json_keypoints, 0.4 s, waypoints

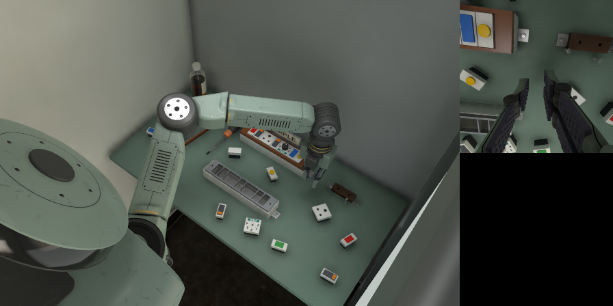R 771 -89 85, -1 0 -100, 14 -99 0, 21. Base. Camera 94 -374 1130, 45 40 -80, 65 -76 -1
{"arm": {"points": [771.4, -89.6, 205.3, 767.9, -68.9, 85.4, 773.6, -109.4, 85.2]}, "base": [0.0, 0.0, 0.000]}

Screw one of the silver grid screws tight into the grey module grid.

{"arm": {"points": [808.9, -136.5, 200.5, 796.7, -119.8, 80.5, 821.0, -152.7, 80.4]}, "base": [0.0, 0.1, 0.000]}
